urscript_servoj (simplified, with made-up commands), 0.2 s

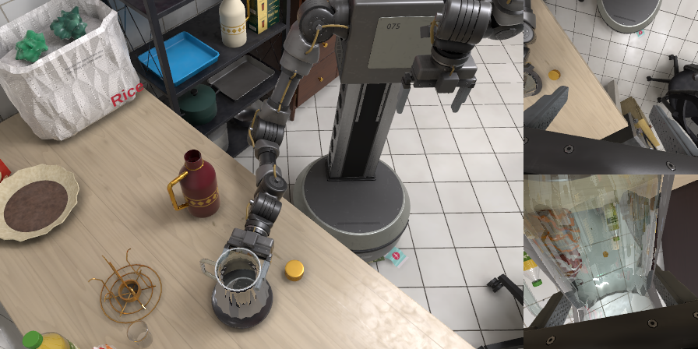R joints 16 23 -8 86 19 -21 20, 697 -483 156, 94 -33 -6, 34 94 1, 94. L joints 154 -13 -129 82 -35 68 -162, 455 -56 502, 0 0 -100, 0 100 0, 110. Torso joints 710. Camera 1117 -414 1151, -60 -1 -80, 1 100 -1
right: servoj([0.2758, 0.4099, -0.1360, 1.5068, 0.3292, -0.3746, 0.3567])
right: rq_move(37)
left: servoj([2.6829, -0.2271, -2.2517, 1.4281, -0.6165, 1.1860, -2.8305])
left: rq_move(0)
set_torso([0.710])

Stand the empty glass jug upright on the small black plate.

right: servoj([0.2723, 0.4039, -0.1349, 1.4948, 0.3319, -0.3542, 0.3621])
right: rq_move(60)
left: servoj([2.6844, -0.2250, -2.2497, 1.4319, -0.6169, 1.1839, -2.8292])
